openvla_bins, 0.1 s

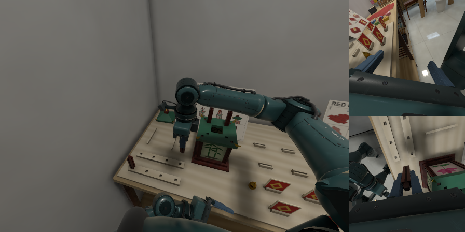R 33 97 474, -1 79 62, 28 -59 76, 18. L 153 362 400, 90 44 7, -41 88 -24, 110. Base. Camera 590, 0 -79 -62

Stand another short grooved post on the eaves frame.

143 121 124 128 128 128 0 128 128 128 128 128 128 255 128 128 128
